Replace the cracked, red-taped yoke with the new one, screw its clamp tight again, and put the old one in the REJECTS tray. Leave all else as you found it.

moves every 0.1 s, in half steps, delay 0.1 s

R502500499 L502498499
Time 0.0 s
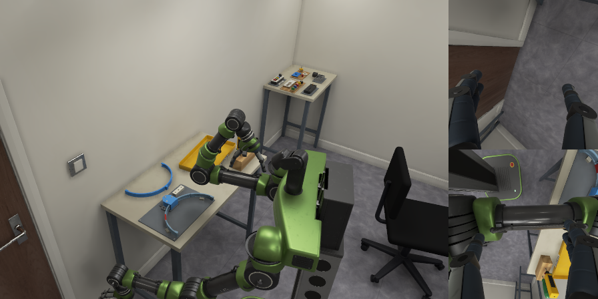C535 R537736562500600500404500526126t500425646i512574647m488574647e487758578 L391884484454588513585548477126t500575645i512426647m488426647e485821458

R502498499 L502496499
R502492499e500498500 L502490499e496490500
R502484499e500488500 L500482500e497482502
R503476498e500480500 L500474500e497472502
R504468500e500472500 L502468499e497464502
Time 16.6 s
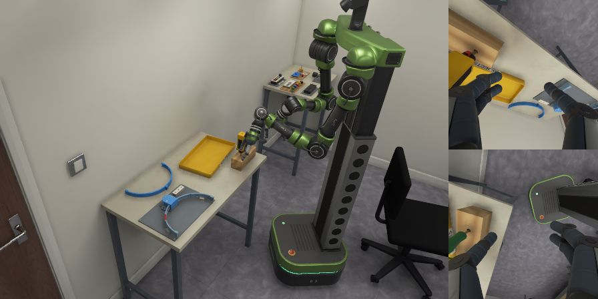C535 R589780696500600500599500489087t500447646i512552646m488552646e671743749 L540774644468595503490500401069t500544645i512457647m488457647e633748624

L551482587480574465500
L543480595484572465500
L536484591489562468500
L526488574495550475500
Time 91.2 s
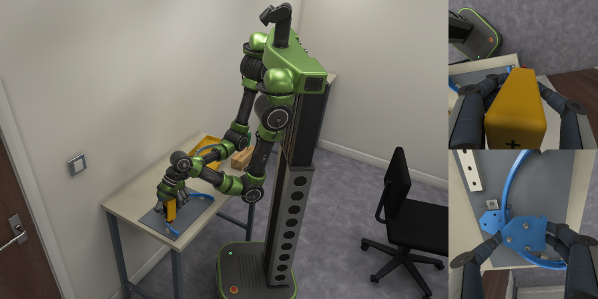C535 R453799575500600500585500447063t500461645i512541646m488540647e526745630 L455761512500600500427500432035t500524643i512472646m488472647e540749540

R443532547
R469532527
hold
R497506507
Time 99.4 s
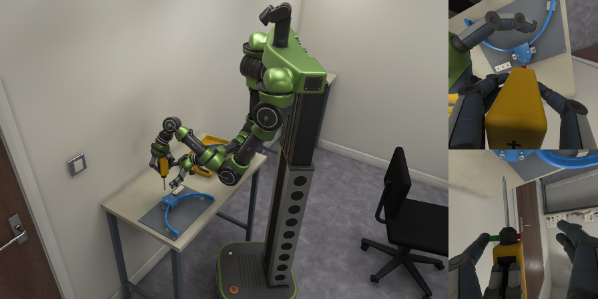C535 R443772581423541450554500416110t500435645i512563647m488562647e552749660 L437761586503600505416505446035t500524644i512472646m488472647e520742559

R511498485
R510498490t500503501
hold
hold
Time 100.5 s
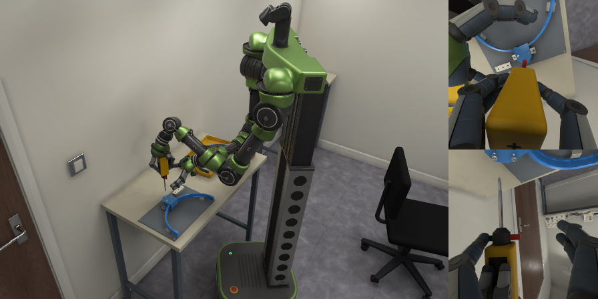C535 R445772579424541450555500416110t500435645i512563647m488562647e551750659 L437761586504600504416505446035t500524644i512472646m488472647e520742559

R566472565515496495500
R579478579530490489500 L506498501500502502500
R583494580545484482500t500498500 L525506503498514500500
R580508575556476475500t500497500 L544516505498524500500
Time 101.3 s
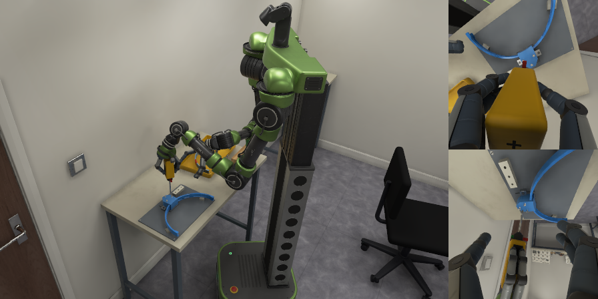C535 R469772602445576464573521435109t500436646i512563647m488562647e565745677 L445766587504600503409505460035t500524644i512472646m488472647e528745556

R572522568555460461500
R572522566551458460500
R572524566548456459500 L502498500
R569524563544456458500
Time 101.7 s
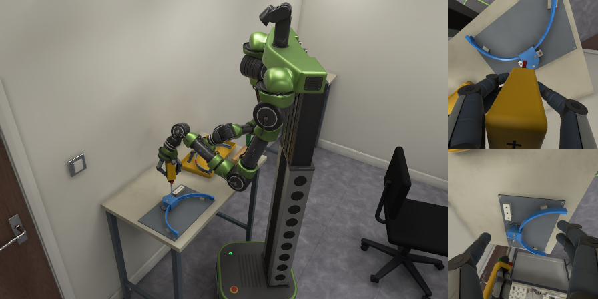C535 R482776614472594481590519461109t500436646i512563647m488562647e570743680 L446768587504600503408505462035t500524644i512472646m488472647e530746555

R561520556537460461500
R551516546528466467500
R533510530518478478500
hold
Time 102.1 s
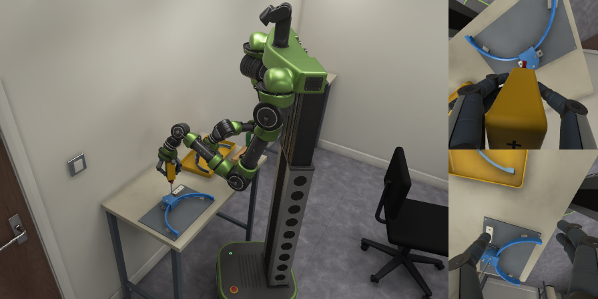C535 R493780624496600497599503486109t500436646i512563647m488562647e575741679 L446768587504600503408505462035t500524644i512472646m488472647e530746555

hold
hold
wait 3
L504502499
L502508500
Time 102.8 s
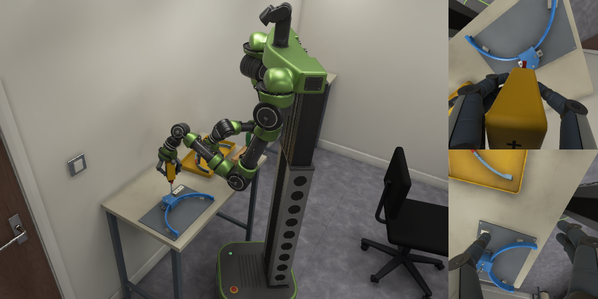C535 R494781625500600500599500489109t500436646i512563647m488562647e575742679 L446768587504600503408505462035t500524644i512472646m488472647e530746555

L502514500
L502514500
L502514500
L504514499
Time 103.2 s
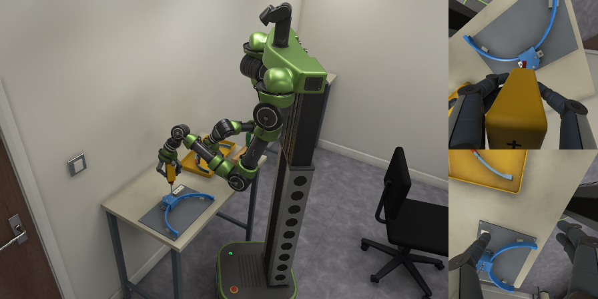C535 R494781625500600500599500488109t500436646i512563647m488562647e575742679 L446770587504600503408505462035t500524644i512472646m488472646e531746555

L504516499
hold
hold
hold
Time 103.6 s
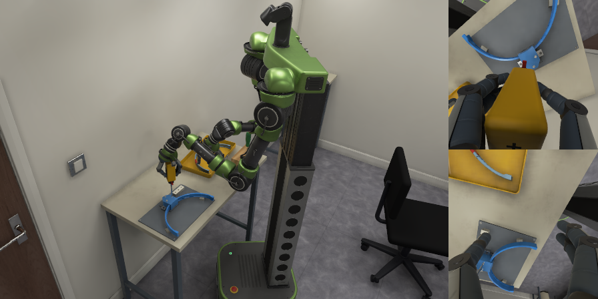C535 R494781625500600500599500488109t500436646i512563647m488562647e575741679 L446771587503600504408504462035t500524643i512472646m488472646e531746555

L502518498
hold
L503516497t500463480i500534487
hold
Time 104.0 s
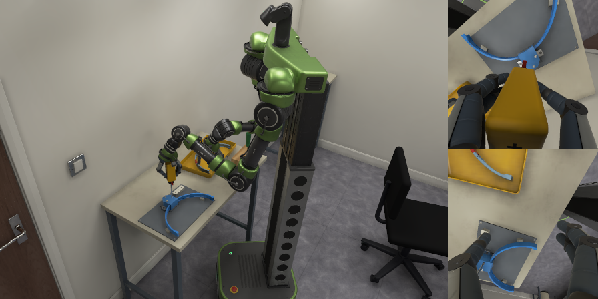C535 R494781625500600500599500488109t500436646i512563647m488562647e575742679 L445771587503600504408504462035t500524643i512472646m488472646e531746555

hold
L503516497
hold
L503516497
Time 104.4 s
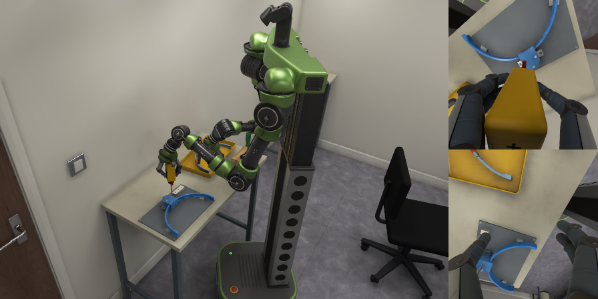C535 R494781625500600500599500488109t500436646i512563647m488562647e575742679 L446771587503600504408504462034t500524643i512472646m488472646e531746555

hold
L503516497
hold
L503516497
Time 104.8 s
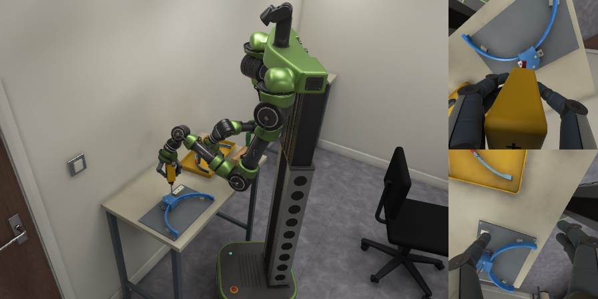C535 R494781625500600500599500488109t500436646i512563647m488562647e575742678 L446771587503600504408504462034t500524643i512472646m488472646e531746555

L503518497
hold
L503516497
hold
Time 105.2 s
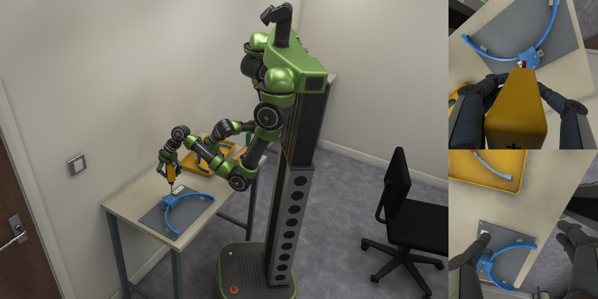C535 R494781625500600500599500488109t500436646i512563647m488562647e575742678 L446771587503600504408504462034t500524643i512472646m488472646e531746555

hold
L503516497
L503518497
hold
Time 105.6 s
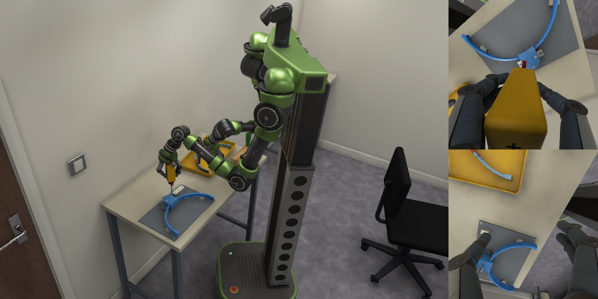C535 R494781625500600500599500488109t500436646i512563647m488562647e575742678 L446771587503600504408504462034t500524643i512472646m488472646e531746555

hold
hold
hold
hold
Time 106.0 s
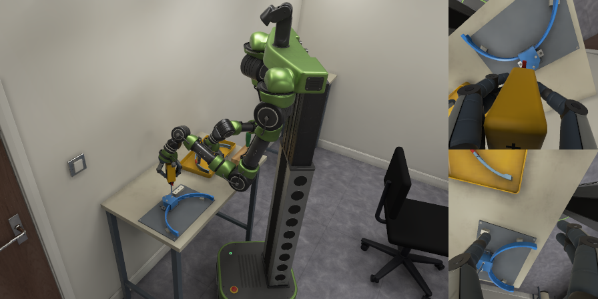C535 R494781625500600500599500488109t500436646i512563647m488562647e575742678 L446772587503600504408504462034t500524643i512472646m488472646e531746555

hold
hold
hold
L502518498
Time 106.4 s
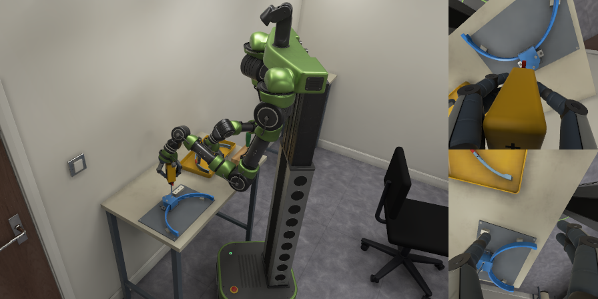C535 R494781625500600500599500488109t500436646i512563647m488562647e575742678 L446772587503600504408504461034t500523643i512472646m488472646e531746555

hold
hold
hold
hold
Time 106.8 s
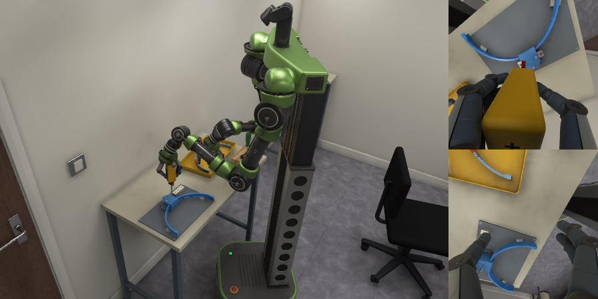C535 R494780625500600500599500488109t500436646i512563647m488562647e575742678 L446772587503600504408504460034t500523643i512471646m488472646e531746555

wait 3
L503504497
L503490497
L502478498
L501468496
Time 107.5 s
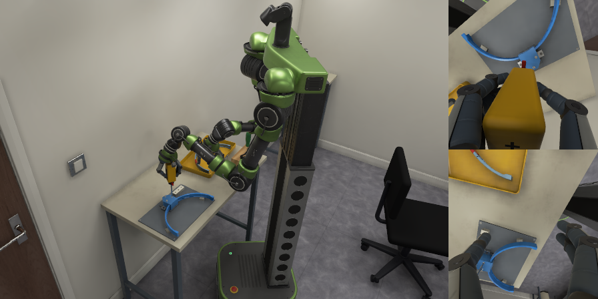C535 R494781625500600500599500488109t500436646i512563647m488562647e575742679 L446772587504600504408505460035t500523643i512471646m488472647e531746555

L495464485
L485462469
L476460456
L473462453
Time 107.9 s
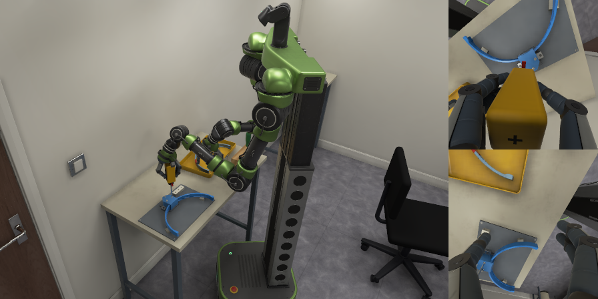C535 R493781625500600500599500488109t500436646i512563647m488562647e575742679 L445771585505600503408506461035t500524644i512472647m488472647e531746554

L484498463
L487510478
L494512491
hold
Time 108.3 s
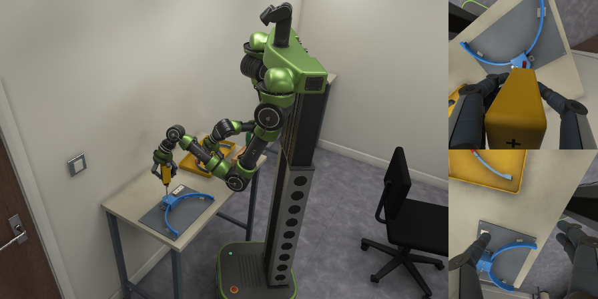C535 R494781625500600500599500489109t500436646i512563647m488562647e575742679 L441767578504600504408505462035t500524644i512472647m488472647e528746553

L504502499
hold
L504498499
hold
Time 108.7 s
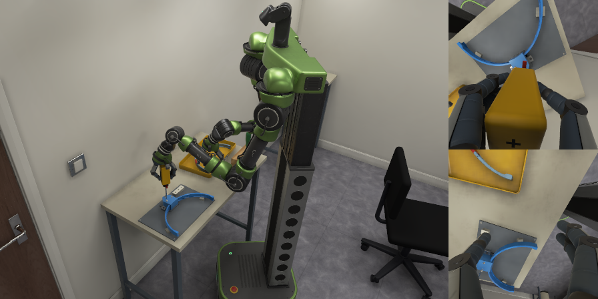C535 R494781625500600500599500488109t500436646i512563647m488562647e575742679 L440768578504600503408505462035t500524644i512472647m488472647e528746553

hold
L502500500
L504506499
L505510497
L505514497
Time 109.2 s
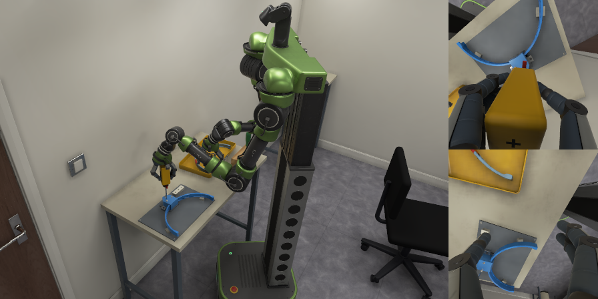C535 R494781625500600500599500488109t500436646i512563647m488562647e575742679 L440769578504600503408505462035t500524644i512472647m488472647e529746553

L503514497
L504514499
L504518499
hold
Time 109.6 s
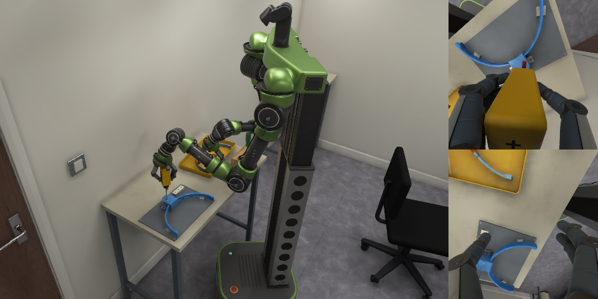C535 R494780625500600500599500488109t500436646i512563647m488562647e575741679 L441770578503600504408504462035t500524643i512472647m488472647e529746553

hold
hold
L502518498
hold
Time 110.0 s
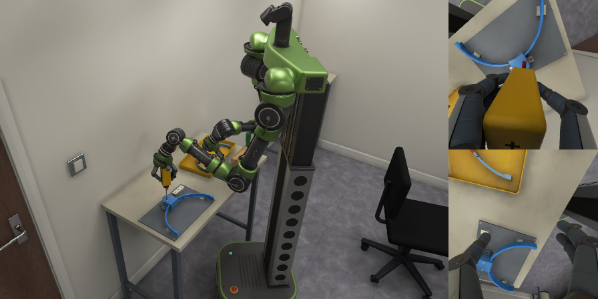C535 R494781625500600500599500488109t500436646i512563647m488562647e575742679 L441770578503600504408504462034t500524643i512472647m488472647e529746553

hold
hold
hold
hold
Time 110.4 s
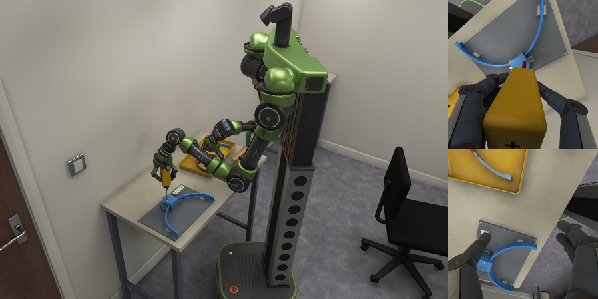C535 R494781625500600500599500488109t500436646i512563647m488562647e575742679 L441771578503600504408504462034t500524643i512472647m488472647e529746553

hold
hold
L503518497
hold
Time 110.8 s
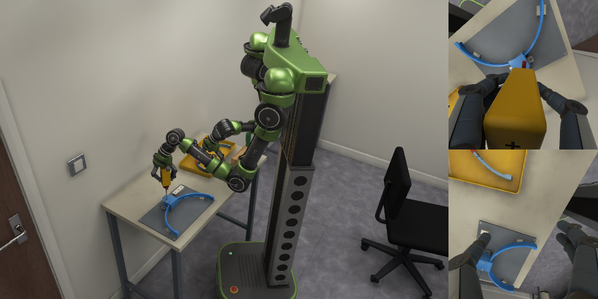C535 R494781625500600500599500488109t500436646i512563647m488562647e575742678 L441771578503600504408504462034t500524643i512472647m488472647e529746553

hold
hold
hold
hold
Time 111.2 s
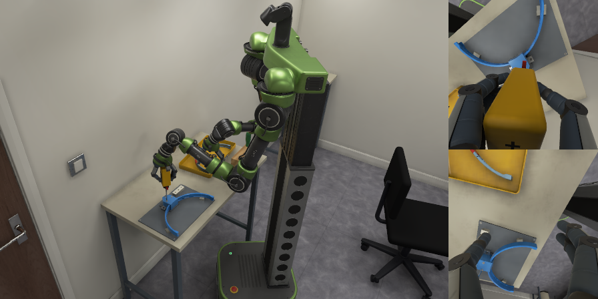C535 R494781625500600500599500488109t500436646i512563647m488562647e575742678 L441771578503600504408504462034t500524643i512472647m488472647e529746553

hold
L503518497
hold
hold
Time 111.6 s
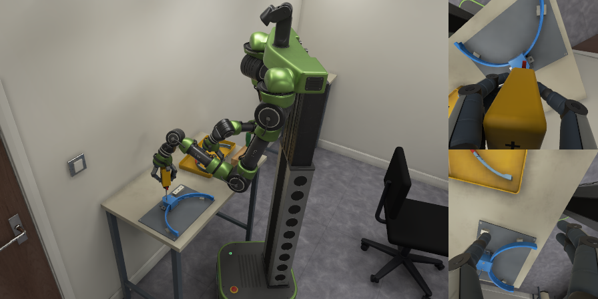C535 R494781625500600500599500488109t500436646i512563647m488562647e575742678 L441771578503600504408504462034t500524643i512472647m488472647e530746553

hold
hold
hold
hold
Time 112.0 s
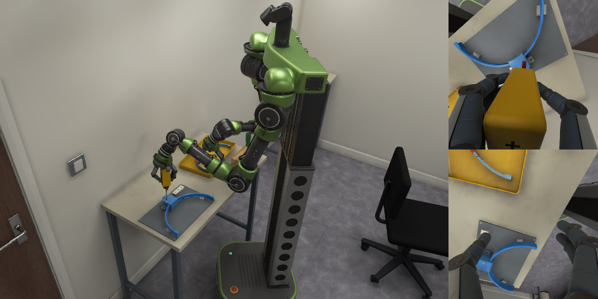C535 R494781625500600500599500488109t500436646i512563647m488562647e575742678 L441771578503600504408504462034t500524643i512472647m488472647e530746553

hold
L504516499
hold
hold
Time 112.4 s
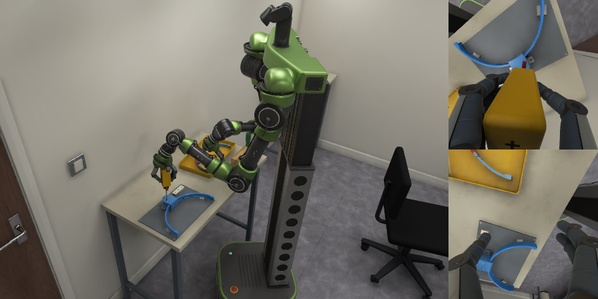C535 R494781625500600500599500488109t500436646i512563647m488562647e575742678 L441772578503600504408505462034t500524643i512472647m488472647e530746553

L502516500
hold
hold
hold
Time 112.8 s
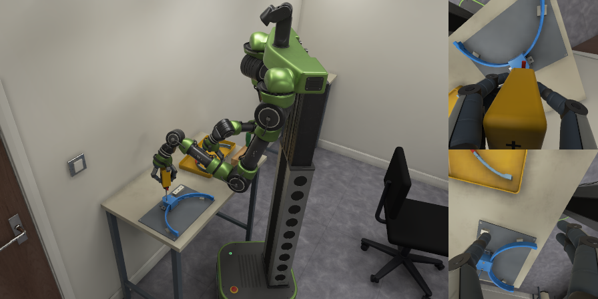C535 R494780625500600500599500488109t500436646i512563647m488562647e575742678 L441772578503600504408504460035t500524643i512471647m488472647e530746553

L504504501
L504490499
L504478499
L502468502
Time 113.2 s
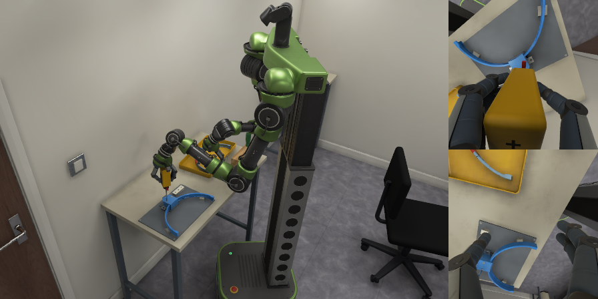C535 R494781625500600500599500488109t500436646i512563647m488562647e575742678 L441771578504600504408505460035t500524643i512472647m488472647e529746553

L497464513
L492462528
L486460540
L485460544
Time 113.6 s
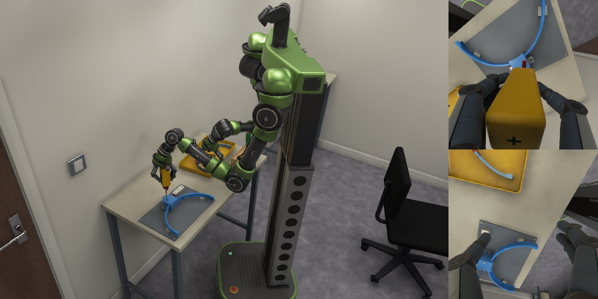C535 R493781625500600500599500488109t500436646i512563647m488562647e575742679 L440771579505600503408506460035t500525644i512472647m488473647e529746554

L491482535
L494512520
L495516507
L498510498
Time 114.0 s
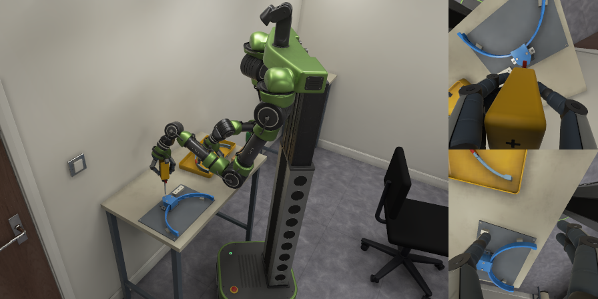C535 R494781625500600500599500488109t500436646i512563647m488562647e575742679 L438767586504600503408504462035t500524644i512472647m488472647e524744557

hold
hold
hold
hold
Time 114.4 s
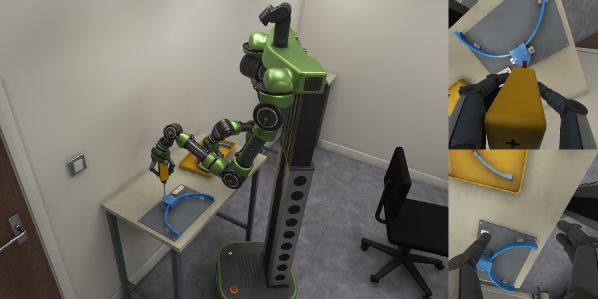C535 R494781625500600500599500488109t500436646i512563647m488562647e575742679 L437768585504600503408505462035t500524644i512472647m488472647e525744557

hold
hold
hold
hold
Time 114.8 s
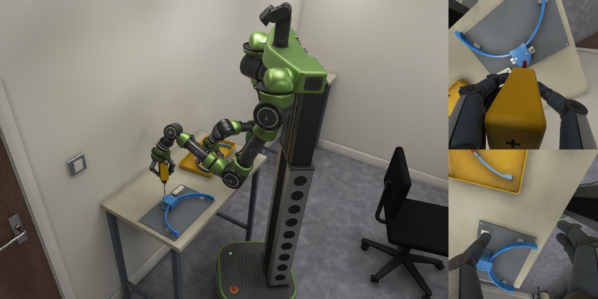C535 R494781625500600500599500488109t500436646i512563647m488562647e575742679 L438768586504600503408505462035t500524644i512472647m488472647e525744557

L504500499
L504506501
L502510502
L502514502
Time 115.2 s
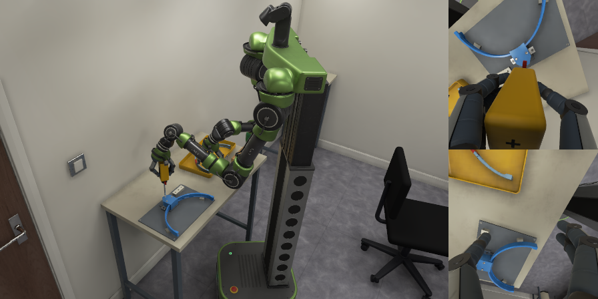C535 R494781625500600500599500488109t500436646i512563647m488562647e575742679 L438769586504600503408505462035t500524644i512472647m488472647e525744557

L502514500
L502516500
L503518497
hold
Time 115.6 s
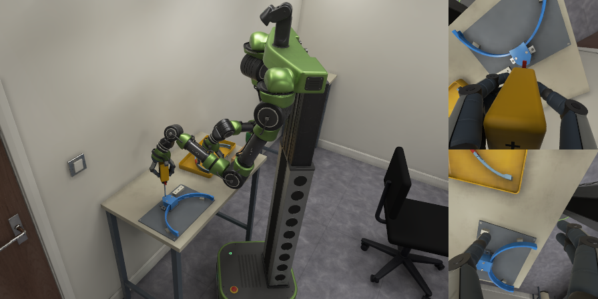C535 R494781625500600500599500488109t500436646i512563647m488562647e575741679 L438770586503600504408504462035t500524643i512472647m488472647e525744557

hold
L502516498
hold
hold
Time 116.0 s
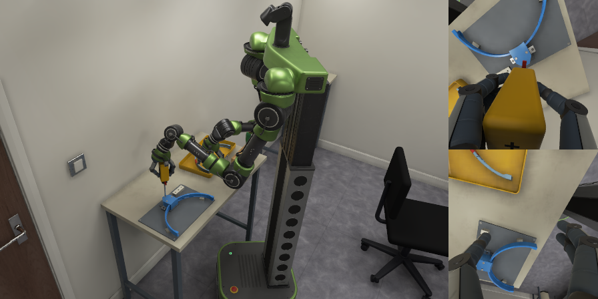C535 R494781625500600500599500488109t500436646i512563647m488562647e575742678 L438770586503600504408504462034t500524643i512472647m488472647e525744557

hold
hold
L503516497
hold
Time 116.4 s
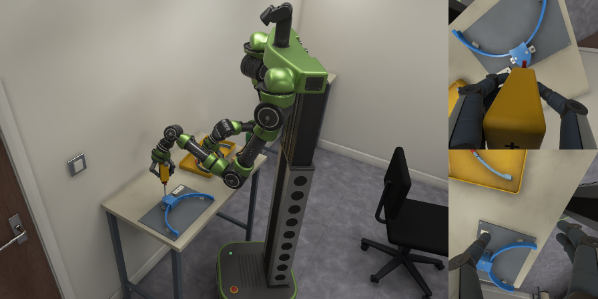C535 R494781625500600500599500488109t500436646i512563647m488562647e575742679 L437771586503600504408505462034t500524643i512472647m488472647e525744557

L503516497
L503516497
hold
hold
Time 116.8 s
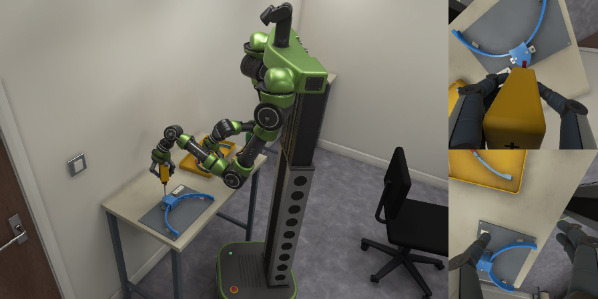C535 R494781625500600500599500488109t500436646i512563647m488562647e575742678 L438771586503600504408505462034t500524643i512472647m488472647e525744557

L503516497
hold
L503518495
hold
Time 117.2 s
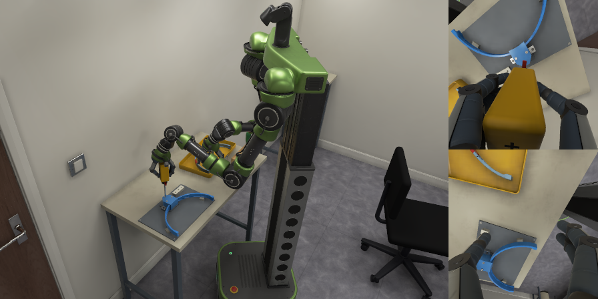C535 R494781625500600500599500488109t500436646i512563647m488562647e575742678 L438771586503600504408505462034t500524643i512472647m488472647e525744557

hold
L503516497
hold
hold
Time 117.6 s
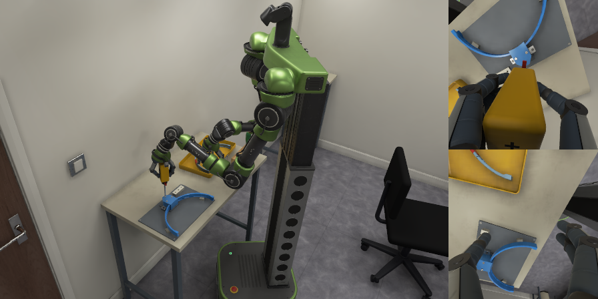C535 R494781625500600500599500488109t500436646i512563647m488562647e575742678 L438771586503600504408505462034t500524643i512472647m488472647e525744556

L502516498
L503518497
hold
L503516497
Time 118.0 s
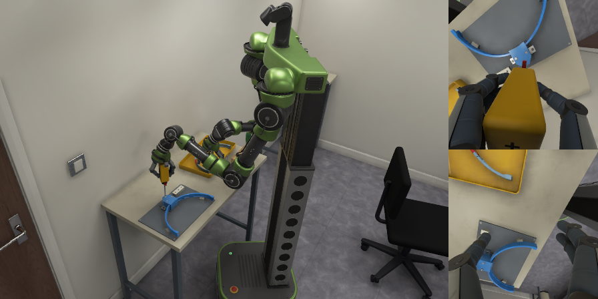C535 R494781625500600500599500488109t500436646i512563647m488562647e575742678 L438771586503600504408505462034t500524643i512472647m488472647e525744556

hold
hold
hold
L503516497
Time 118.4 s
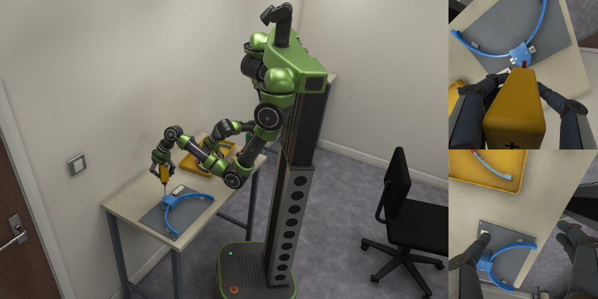C535 R494781625500600500599500488109t500436646i512563647m488562647e575742678 L438772586503600504408505462034t500524643i512472647m488472647e525744556

L503516497
hold
L503516497
hold
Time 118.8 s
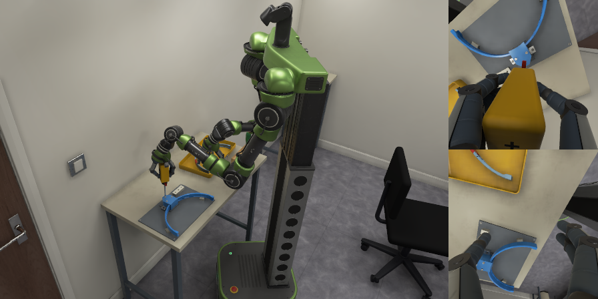C535 R494780625500600500599500488109t500436646i512563647m488562647e575742678 L438772586503600504408505461034t500524643i512471647m488472647e525744556

L502516500
hold
hold
L502504500
L502490500
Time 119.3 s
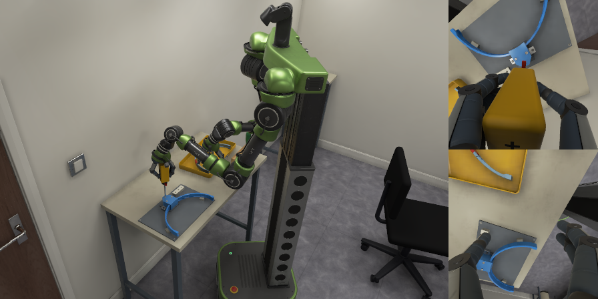C535 R494780625500600500599500488109t500436646i512563647m488562647e575742678 L438772586503600504408505460034t500524643i512471647m488472647e525744556

L502478500
L502466502
L504446507500500502500
L505426521500496502500
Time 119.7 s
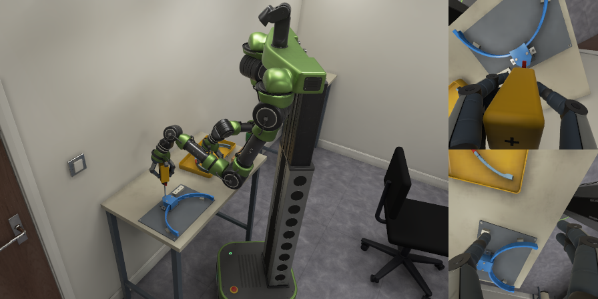C535 R493781625500600500599500488109t500436646i512563647m488562647e575742678 L438771586505600503408506460035t500524644i512472647m488472647e525744557

L507418552503486503500
L515452579502478498500
L511480588502474498500
L505486579502476498500
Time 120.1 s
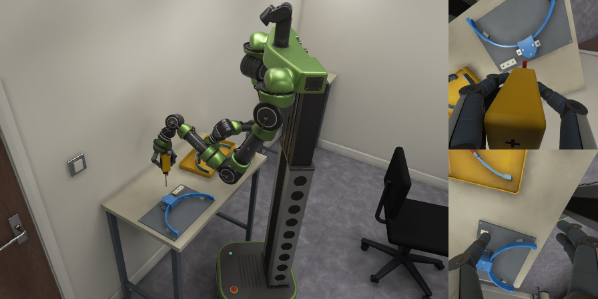C535 R494780625500600500599500488109t500436646i512563647m488562647e575741679 L439760595503600505412505452035t500524644i512472647m488472647e521742561

L505492550502484500500
hold
L507496503
hold
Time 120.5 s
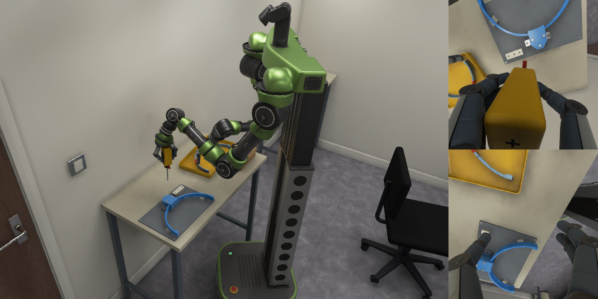C535 R493781625500600500599500488109t500436646i512563647m488562647e575742679 L439759604503600506417506444035t500524644i512472647m488472647e518739567

hold
hold
hold
L500498498
